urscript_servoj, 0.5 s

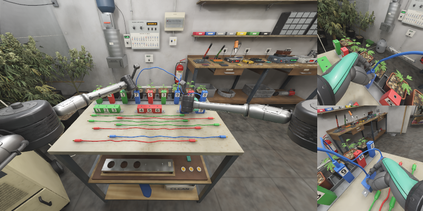R joints 95 33 -105 86 -149 72 -21, 699 -171 67, 68 25 -69, 33 -94 -2, 0, tips 14 37 123, 16 59 126, 6 45 62, -10 43 56, -22 41 51. L joints 91 22 -87 56 32 -55 128, 800 155 125, 63 -36 -69, -51 -86 -3, 1, tips 15 -36 124, 16 -58 124, 7 -45 62, -10 -43 56, -22 -42 51. Torso joints 242. Base. Head 0 28. Camera 149 0 450, 81 0 -58, 0 -100 0
servoj([1.6660, 0.5791, -1.8343, 1.4935, -2.6048, 1.2542, -0.3647]) # right
rq_move(255) # right
set_thumb([0.014, 0.037, 0.123]) # right
set_index([0.016, 0.059, 0.126]) # right
set_middle([0.006, 0.045, 0.062]) # right
set_ring([-0.010, 0.043, 0.056]) # right
set_little([-0.022, 0.041, 0.051]) # right
servoj([1.5810, 0.3756, -1.5240, 0.9773, 0.5604, -0.9652, 2.2412]) # left
rq_move(253) # left
set_thumb([0.015, -0.036, 0.124]) # left
set_index([0.016, -0.058, 0.124]) # left
set_middle([0.007, -0.045, 0.062]) # left
set_ring([-0.010, -0.043, 0.056]) # left
set_little([-0.022, -0.042, 0.051]) # left
set_torso([0.242])
set_base([0.000, 0.000, 0.0000])
set_head([-0.0015, 0.4917])

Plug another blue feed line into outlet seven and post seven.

servoj([1.6644, 0.5792, -1.8341, 1.4925, -2.6058, 1.2518, -0.3645]) # right
rq_move(245) # right
set_thumb([0.014, 0.034, 0.124]) # right
set_index([0.016, 0.062, 0.126]) # right
set_little([-0.021, 0.041, 0.051]) # right
servoj([1.5788, 0.3742, -1.5238, 0.9719, 0.5584, -0.9594, 2.2403]) # left
rq_move(242) # left
set_thumb([0.015, -0.033, 0.124]) # left
set_index([0.016, -0.061, 0.125]) # left
set_ring([-0.011, -0.043, 0.056]) # left
set_base([0.000, 0.000, -0.0002])
